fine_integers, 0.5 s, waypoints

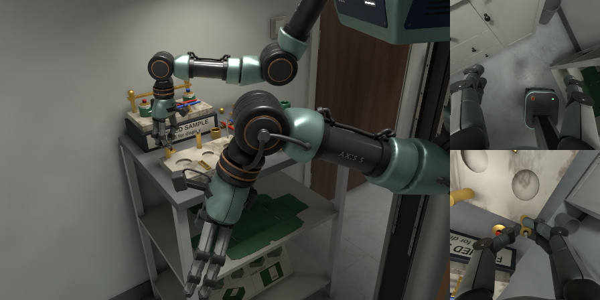R 548 -295 75, 8 1 -100, 50 86 5, 1, tips 0 -13 144, 12 4 146, -12 7 146. L 431 241 141, 42 0 -91, 0 -100 0, 126, tips 0 75 145, 12 -74 147, -12 -74 147. Base. Camera 386 656 534, -1 -89 -46, -100 4 -6
54840,-29507,7535,7977,29606,537,117,0,-1284,14448,1151,384,14609,-1152,702,14633,43149,24071,14148,30657,-4,6742,12610,0,7514,14544,1151,-7408,14653,-1151,-7408,14653,0,0,0

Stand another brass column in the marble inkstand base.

54819,-29492,7096,7978,29575,633,0,0,-1183,14447,1151,284,14609,-1152,602,14633,43113,24098,14152,30652,-1,6734,12610,0,7516,14543,1151,-7410,14652,-1152,-7410,14652,1,4,2
